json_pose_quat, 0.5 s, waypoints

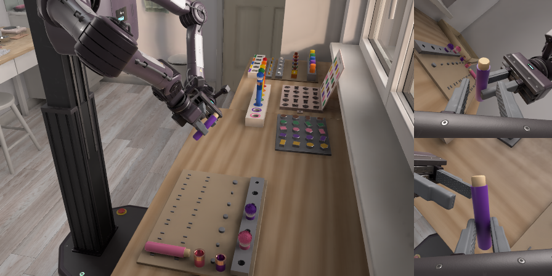R 374 -42 121, 37 43 -82, 76 -65 0, 20. L 382 17 131, 25 -96 7, -66 -12 74, 40. Base. Camera 626 -1067 692, -19 85 -50, 98 22 0
{"right": {"position": [0.374, -0.042, 0.121], "rotation": [0.123, -0.868, -0.398, -0.271], "gripper": 0.020}, "left": {"position": [0.382, 0.017, 0.131], "rotation": [0.645, 0.662, -0.161, 0.347], "gripper": 0.040}, "base": [0.000, 0.000, 0.000]}

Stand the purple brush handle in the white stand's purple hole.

{"right": {"position": [0.374, -0.043, 0.121], "gripper": 0.000}, "left": {"position": [0.393, -0.021, 0.133], "rotation": [0.644, 0.662, -0.161, 0.348]}}
